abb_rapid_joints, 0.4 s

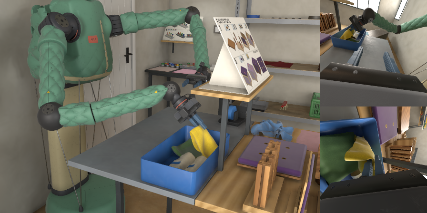R joints 37 39 -43 103 20 -68 -45, 905 -259 932, 75 -1 -66, 66 0 75, 8. L joints 106 45 -141 109 -141 -42 34, 693 102 1021, 0 -99 -15, -100 0 0, 60. Torso joints 761. Base. Camera 1311 -1423 1385, -44 85 -28, 88 47 2
T_ROB_R: MoveAbsJ [37.3,39.2,-42.8,102.6,19.8,-67.5,-44.7], vmax, fine, tool0;
T_ROB_R: g_MoveTo 8.5;
T_ROB_L: MoveAbsJ [105.8,45.1,-141.5,108.9,-140.6,-42.4,34.4], vmax, fine, tool0;
T_ROB_L: g_MoveTo 59.7;
Set_torso [760.5];
Set_base [0.0,0.0,0.0];

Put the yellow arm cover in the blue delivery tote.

T_ROB_R: MoveAbsJ [38.9,39.0,-43.5,101.5,28.7,-75.3,-47.4], vmax, fine, tool0;
T_ROB_R: g_MoveTo 5.8;
